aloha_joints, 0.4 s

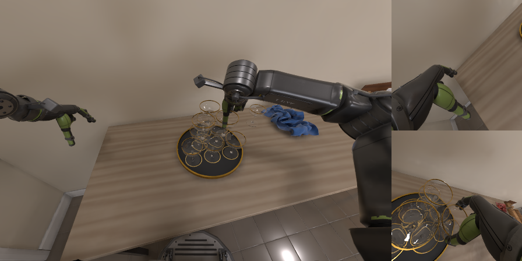R joints 97 33 -83 110 -118 101 -90, 499 -117 219, 0 -1 -100, 95 -33 0, 83, tips 15 -1 124, 24 98 125, 6 98 125, -10 43 55, -22 42 51. L joints 91 89 -78 113 79 -68 26, 443 421 201, 1 1 -100, -100 0 -1, 96, tips 15 12 123, 24 -105 124, 7 -106 125, -10 -40 66, -21 -40 59. Torso joints 373. Base. Head 0 45. Camera 103 2 544, 70 0 -71, 0 -100 0
[1.595, 1.547, -1.370, 1.974, 1.372, -1.187, 0.462, 1.00, 0.015, 0.012, 0.123, 0.024, -0.105, 0.124, 0.007, -0.106, 0.125, -0.010, -0.040, 0.066, -0.021, -0.040, 0.059, 1.698, 0.578, -1.443, 1.921, -2.059, 1.765, -1.565, 0.87, 0.015, -0.001, 0.124, 0.024, 0.098, 0.125, 0.006, 0.098, 0.125, -0.010, 0.043, 0.055, -0.022, 0.042, 0.051, 0.373, 0.000, 0.000, 0.000, 0.005, 0.787]

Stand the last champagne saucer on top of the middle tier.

[1.595, 1.545, -1.370, 1.974, 1.371, -1.189, 0.463, 1.00, 0.015, 0.012, 0.123, 0.023, -0.106, 0.124, 0.007, -0.106, 0.125, -0.010, -0.040, 0.066, -0.021, -0.040, 0.059, 1.771, 0.611, -1.398, 1.802, -2.003, 1.758, -1.723, 1.00, 0.015, -0.012, 0.123, 0.024, 0.105, 0.124, 0.006, 0.106, 0.125, -0.010, 0.041, 0.063, -0.021, 0.041, 0.056, 0.373, 0.000, 0.000, 0.000, 0.004, 0.787]
